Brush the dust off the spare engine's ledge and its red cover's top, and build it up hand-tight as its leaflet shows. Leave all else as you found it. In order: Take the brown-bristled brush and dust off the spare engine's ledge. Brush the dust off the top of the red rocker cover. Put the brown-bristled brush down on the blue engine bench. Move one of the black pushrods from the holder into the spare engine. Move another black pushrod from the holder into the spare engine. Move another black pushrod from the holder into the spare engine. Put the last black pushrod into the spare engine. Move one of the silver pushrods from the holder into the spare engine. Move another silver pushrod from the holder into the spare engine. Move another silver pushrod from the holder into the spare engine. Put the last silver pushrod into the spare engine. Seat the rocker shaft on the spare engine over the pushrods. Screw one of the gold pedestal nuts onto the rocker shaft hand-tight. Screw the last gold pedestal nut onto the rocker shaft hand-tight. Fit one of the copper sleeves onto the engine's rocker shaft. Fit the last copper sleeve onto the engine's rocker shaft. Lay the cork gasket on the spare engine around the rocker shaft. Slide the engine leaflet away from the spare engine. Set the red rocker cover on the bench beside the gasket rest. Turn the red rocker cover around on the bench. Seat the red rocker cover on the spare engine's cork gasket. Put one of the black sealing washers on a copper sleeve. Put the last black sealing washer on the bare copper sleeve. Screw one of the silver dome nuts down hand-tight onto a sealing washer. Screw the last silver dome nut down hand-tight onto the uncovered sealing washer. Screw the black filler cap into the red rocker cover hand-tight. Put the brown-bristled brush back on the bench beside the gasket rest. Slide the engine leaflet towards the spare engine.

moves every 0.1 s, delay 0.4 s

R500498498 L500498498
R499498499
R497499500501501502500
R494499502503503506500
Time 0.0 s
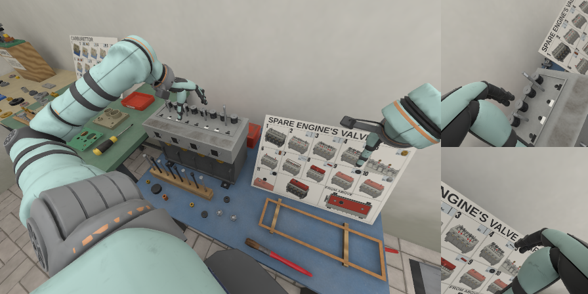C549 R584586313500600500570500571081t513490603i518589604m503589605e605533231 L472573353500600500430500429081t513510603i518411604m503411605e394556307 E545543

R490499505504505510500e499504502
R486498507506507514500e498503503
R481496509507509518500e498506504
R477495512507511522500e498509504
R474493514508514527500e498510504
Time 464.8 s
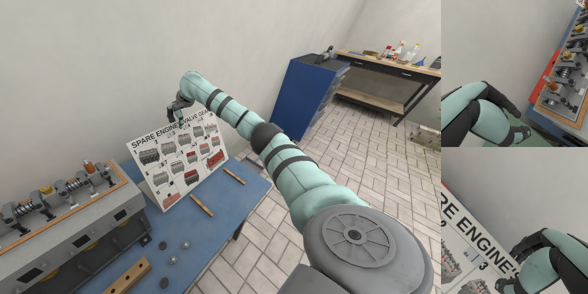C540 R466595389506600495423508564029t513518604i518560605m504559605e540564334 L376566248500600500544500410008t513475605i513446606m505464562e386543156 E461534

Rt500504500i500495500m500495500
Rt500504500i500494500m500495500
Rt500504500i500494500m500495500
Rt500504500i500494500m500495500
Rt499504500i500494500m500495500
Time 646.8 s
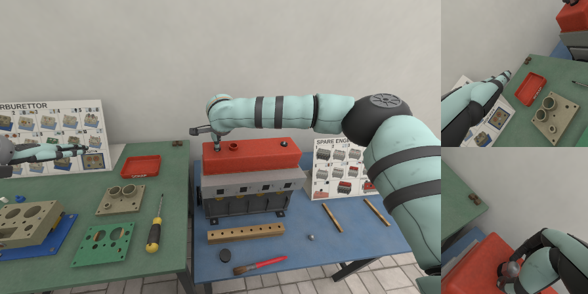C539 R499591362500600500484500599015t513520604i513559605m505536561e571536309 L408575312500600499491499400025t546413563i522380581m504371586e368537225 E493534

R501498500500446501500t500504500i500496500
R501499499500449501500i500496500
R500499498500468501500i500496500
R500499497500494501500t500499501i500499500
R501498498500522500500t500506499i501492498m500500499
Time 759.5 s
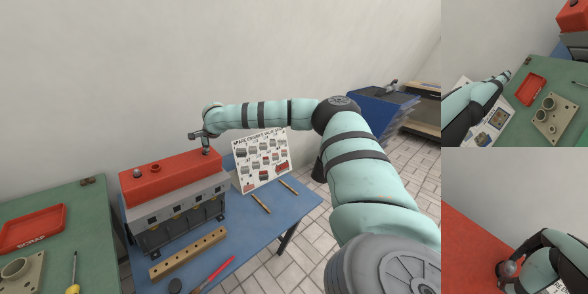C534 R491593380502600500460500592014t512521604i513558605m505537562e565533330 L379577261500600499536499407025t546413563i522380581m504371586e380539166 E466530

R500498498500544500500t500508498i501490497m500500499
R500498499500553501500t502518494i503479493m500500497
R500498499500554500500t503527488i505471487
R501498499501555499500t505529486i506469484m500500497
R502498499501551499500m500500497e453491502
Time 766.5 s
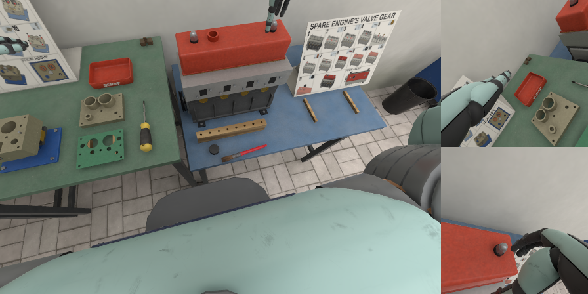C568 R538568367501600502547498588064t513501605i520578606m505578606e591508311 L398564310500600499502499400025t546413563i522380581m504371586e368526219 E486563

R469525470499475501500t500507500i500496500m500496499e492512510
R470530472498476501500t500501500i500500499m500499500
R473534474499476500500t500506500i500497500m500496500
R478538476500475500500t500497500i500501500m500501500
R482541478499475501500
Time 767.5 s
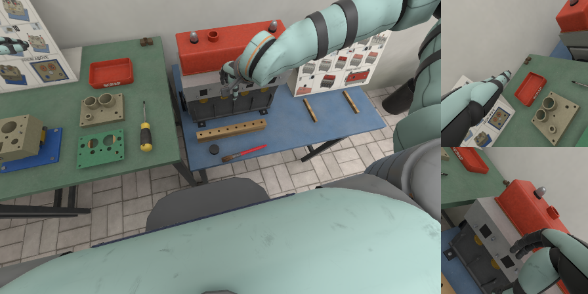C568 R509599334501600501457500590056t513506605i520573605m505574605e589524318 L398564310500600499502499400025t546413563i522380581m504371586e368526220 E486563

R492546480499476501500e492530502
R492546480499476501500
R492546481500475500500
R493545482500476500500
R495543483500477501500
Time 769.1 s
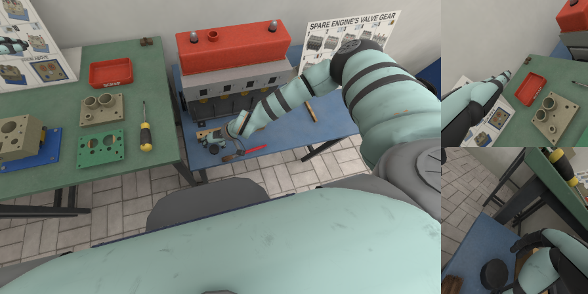C568 R498654312500600501401500512057t512504605i520574605m505574605e575561321 L398564310500600499502499400025t546413563i522380581m504371586e368526219 E486563

E499418
E499449
hold
hold
hold
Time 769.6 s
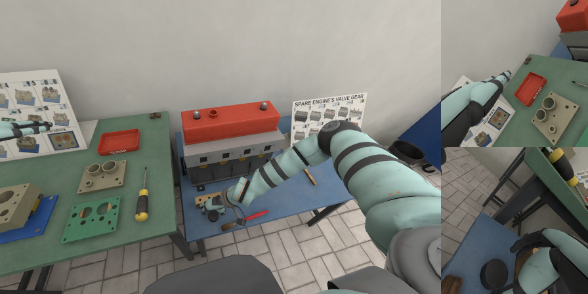C546 R498662305500600501401500511057t512504605i520574605m505574605e574569314 L398572302500600499503499400025t546413563i522380581m504371586e368534211 E486541

hold
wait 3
R500499499e507508495
Re516518489
Re520524486
Re521527482
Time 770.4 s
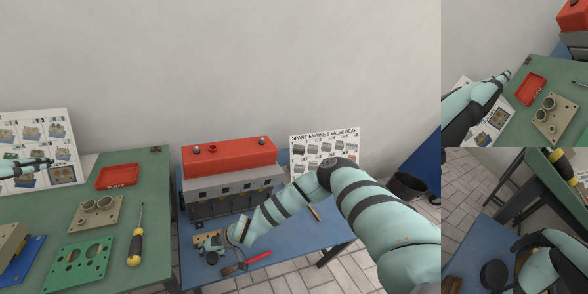C538 R498665303500600501401500510057t512504605i520574605m505574605e574572313 L398575300500600499504499400025t546413563i522380581m504371586e369537209 E486533

Re520530478
Re519533474
Re516537470
Re512539465
Re507540460
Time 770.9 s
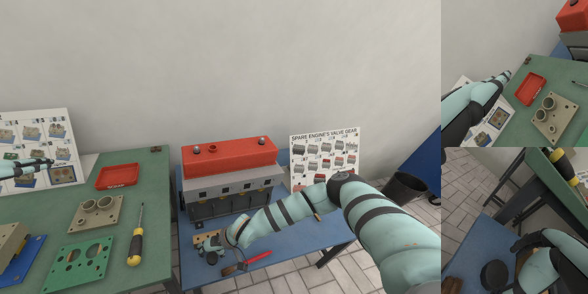C538 R497666303501600500401501510057t512504605i520574605m505574605e582582307 L398575300500600499504499400025t546413563i522380581m504371586e369537209 E486533

R500499500e501541456
Re494541453
Re489537455
R501499500e491522472
Re496507490
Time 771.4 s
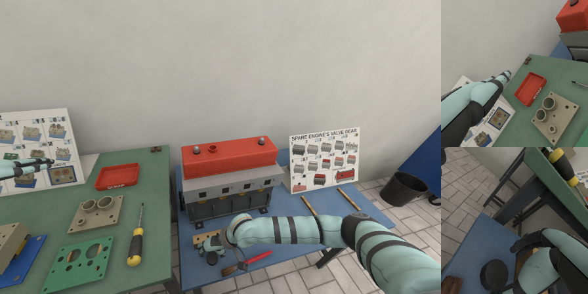C538 R497666303501600500401501510057t512504605i520574605m505574605e590602289 L398575300500600499504499400025t546413563i522380581m504371586e369537209 E486533

hold
hold
R500500499
R501508498
R501516497
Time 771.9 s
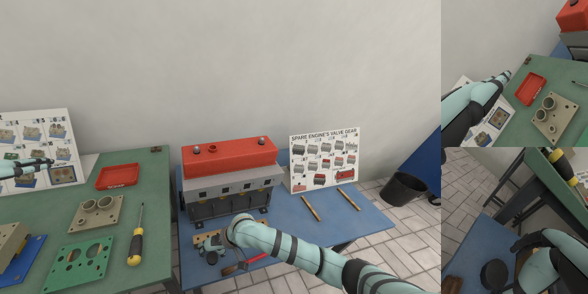C538 R498666304500600500401500510057t513504605i520574605m505574605e586616272 L398575300500600499504499400025t546413563i522380581m504371586e369537209 E486533

R501516497
R501512499
R501506500
hold
hold
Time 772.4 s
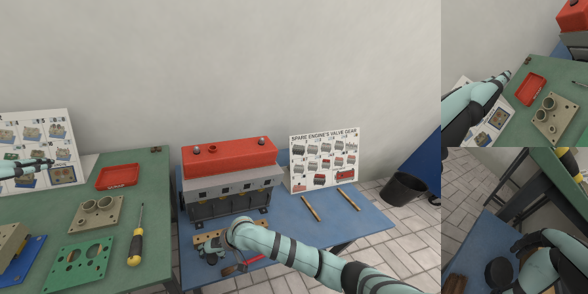C538 R498670303500600500401500510057t513504605i520574605m505574605e586617271 L398576300500600499504499400025t546413563i522380581m504371586e368537209 E486533

Rt500502500i500497500m500497500
Rt500507500i500492500m500492500
Rt500511500i500488500m500488500
Rt500510500i500490500m500489500
Rt500505500i500495500m500495500
Rt500501500i500499500m500500499
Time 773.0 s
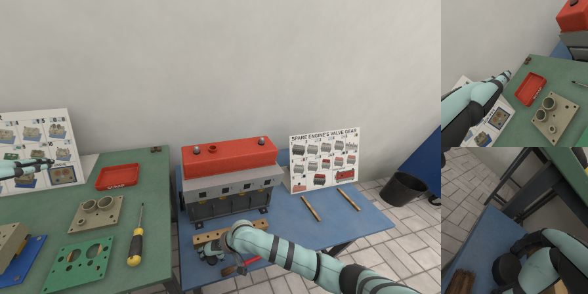C538 R498674303500600501401500510057t513505605i520574605m505574605e585618270 L398576300500600499504499400025t546413563i522380581m504371586e369537209 E486533

Rt501507499i500498499m500498499
Rt501512498i499495499m500495499
R500497499499500501500t501513498i499494499m500494499
R500485499t500514498i499492499m500492499
R501470500500500500500i499491499m500492498
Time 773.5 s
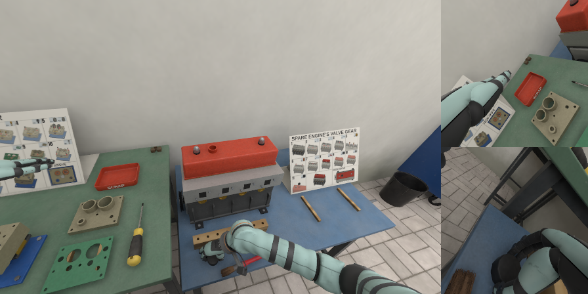C538 R498673303500600501401500510040t513511605i520564606m505564605e585618270 L398576300500600499504499400025t546413563i522380581m504371586e369537209 E486533

R501458503500499500500
R500451506500498500500
R499448509500497500500e502484526
R498447511500495500500e499480529
R498446514500495500500e498475533
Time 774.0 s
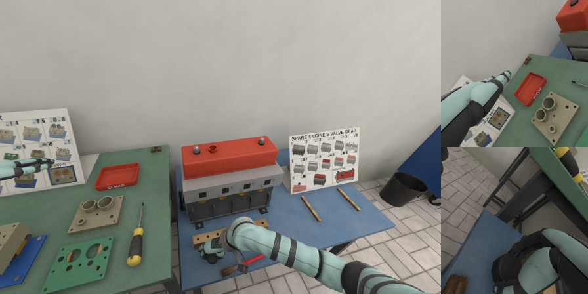C538 R498667303500600500401500510038t513513605i520563605m505563605e587616272 L398576300500600499504499400025t546413563i522380581m504371586e369537209 E486533

R498447516499495500500e496472534
R498448518499495500500e495470533
R497448519500494500500e493468531
R497450522500495500500e491468529
R497452525499495500500e490468527
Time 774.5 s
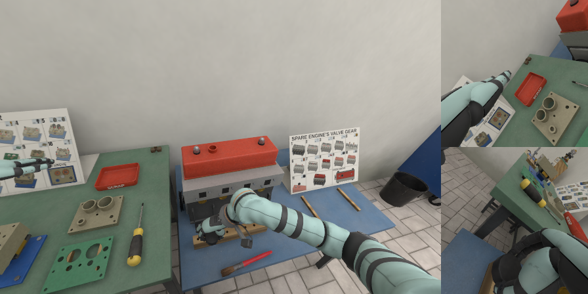C538 R497639308500600501400500504037t512513605i520562605m505563605e588606286 L398576300500600499504499400025t546413563i522380581m504371586e368537209 E486533

R497454528500495500500e487468524
R497455531500495500500e485469521
R498458534500495500500
R499461536500495501500
R502465539500495501500
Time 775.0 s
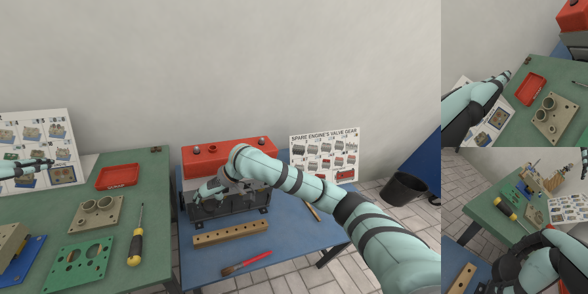C538 R495611320500600500400500494037t512513605i520562605m505563605e584588303 L398575300500600499504499400025t546413563i522380581m504371586e369537209 E486533

R505470543501496500500
R508481547501496500500
R508492547501496500500
R505501538501496500500
R502506526
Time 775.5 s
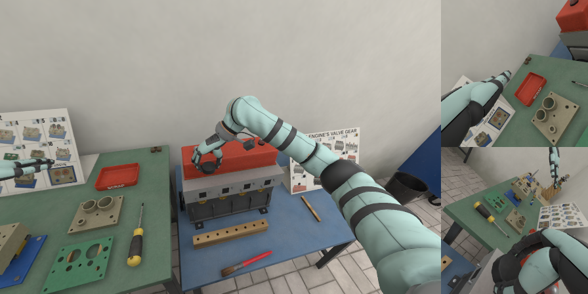C538 R494589341500600499401499483037t512513605i520562605m505563605e575571313 L398576300500600499504499400025t546413563i522380581m504371586e369537209 E486533

R501505512502499499500
R502502502
hold
hold
R501503498
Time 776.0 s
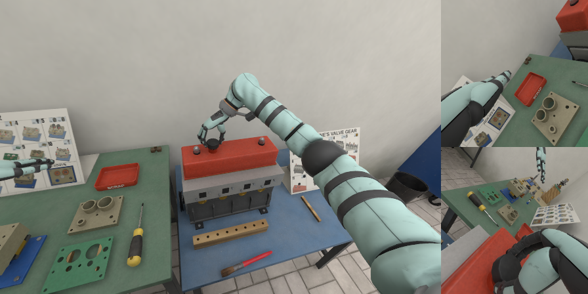C538 R496586363499600499403499476037t512513605i520562605m505563605e562562317 L398576300500600499504499400025t546413563i522380581m504371586e369537209 E486533

R500507498t502515498i500493499
R500508499
R501506499
hold
hold
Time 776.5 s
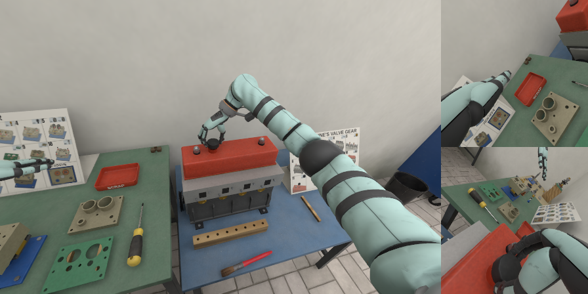C538 R496587364500600500403500476037t512513605i520562605m505563605e561563317 L398576300500600499504499400025t546413563i522380581m504371586e369537209 E486533

R502499498500524500500t501516497i499492498
R502499498500547500500t501517496m500492498
R503499498501553500500e532509493
R502499498500554501500
R502499498500554501500
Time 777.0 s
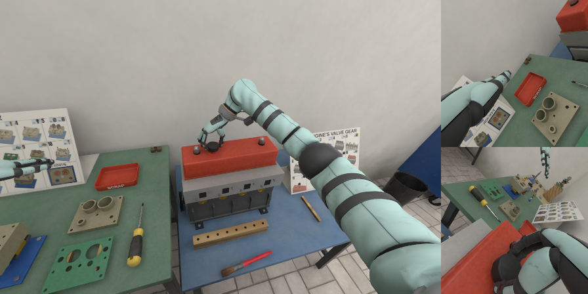C538 R496590363500600500403500476037t513513605i521562605m505563605e561564316 L398576300500600499504499400025t546413563i522380581m504371586e369537209 E486533

R502499498500554501500
R502499498500554500500t503515498i498490499m499489498
R502499498500554500500
R502500498501554500500
R502500498501551499500
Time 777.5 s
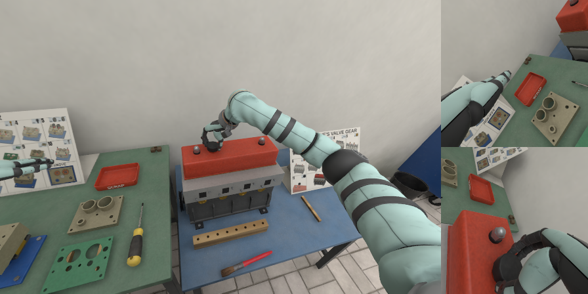C538 R496590363501600500426501567037t512515604i521563605m506565605e576566314 L398575300500600499504499400025t546413563i522380581m504371586e369537208 E486533

R502499498500531499500
R502499498500510499500
R502499498500502500500
hold
Rt499512498i499492499m500493498
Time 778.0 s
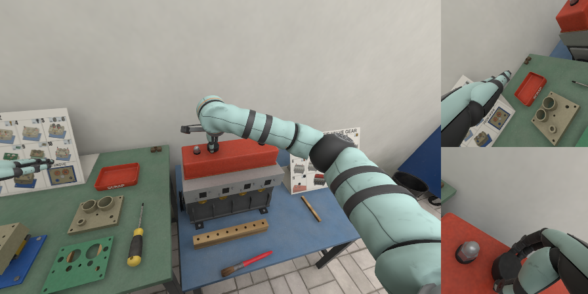C538 R497590364500600500518500598037t515515605i520564606m505564605e564557317 L398576300500600499504499400025t546413563i522380581m504371586e369537209 E486533

R502500497t499504500i500497500m500498500
R502501497500496500500t500499500i500501500m500501500
R501501498499477500500i500501500m500501500
R501501498499457500500t500498500i500501500m500501500
R502500498500447500500t500497500i500501500m500502500
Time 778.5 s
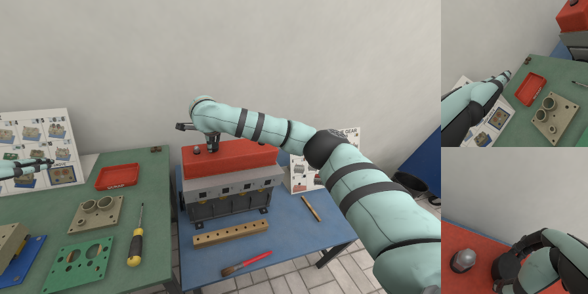C538 R497590364500600501527499596037t515514605i520564606m505563605e562556317 L398575300500600499504499400025t546413563i522380581m504371586e369537208 E486533

R502499499500445500500t499494500i500505500m500505500
R501498499500445500500i499505499m501505499e515517493
R500498499500446501500t498497500m501505499
R501499499500446501500i500501500m501501500
R501499500500446501500t499503500i500498500m500497500
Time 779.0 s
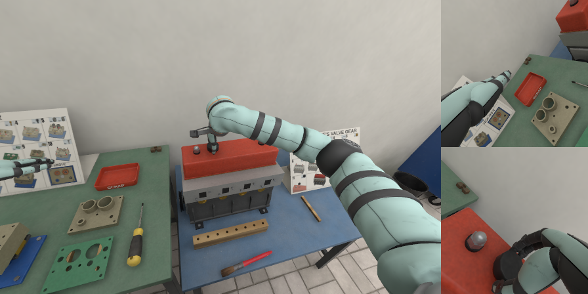C538 R496591363501600500472500596043t515512605i520568606m505567606e572562315 L398575300500600499504499400025t546413563i522380581m504371586e369537209 E486533

R501499500499446500500t499505499i500495500m500492500
R500498499500449500500t499504500i500490500m500495500
R500498499500469501500t500504500i500495500m500495500
R500498498500494500500t500504500i500495500m500501500
R502498498500522499500t500500499i500499500m500499500
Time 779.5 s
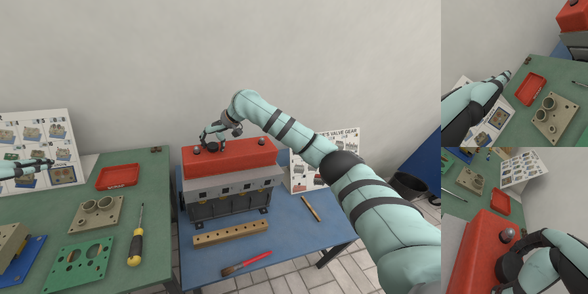C538 R497591363501600500403501524051t513508605i520572606m506571605e573567314 L398576300500600499504499400025t546413563i522380581m504371586e369537209 E486533

R503498499500544500500t500508499i500496499m500497499
R503499499501552500500t501515497i499492498m500492498e531507493
R502499499501554500500t502519496i499489498m500490497
R501499500501555501500t502516497m499489497
R502498500501554501500
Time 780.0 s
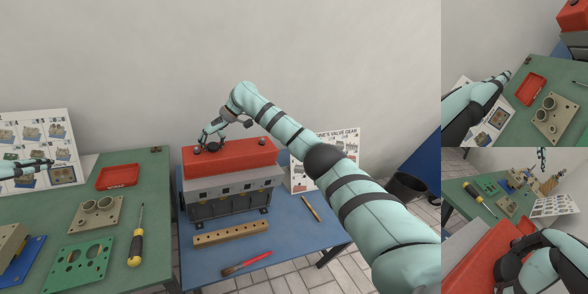C538 R497591363501600500400501491040t512513605i520564605m505566605e567565316 L398576300500600499504499400025t546413563i522380581m504371586e369537208 E486533

R502498499500554501500t501516497
R502498499501555501500
R503498499501555500500
R503498499501550499500t500512498i498492499m500492499
R503497499501531499500t499504500i499497500m500497500
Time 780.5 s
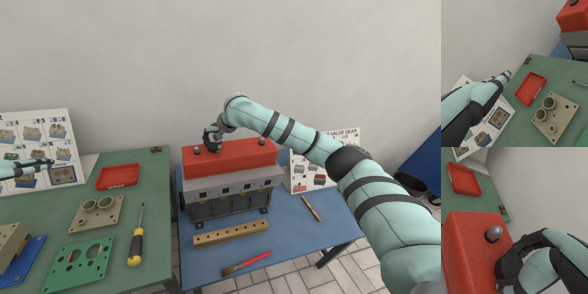C538 R496591363501600500441501580036t514516604i521564605m505566605e576563314 L398576300500600499504499400025t546413563i522380581m504371586e369537209 E486533

Rt499500500i500501500m500501500
Rt499499500i500501500m500502500
Rt499499500i500502500m500502500
Rt499498500i500502500m500503500
Rt499495500i500504500m500504500
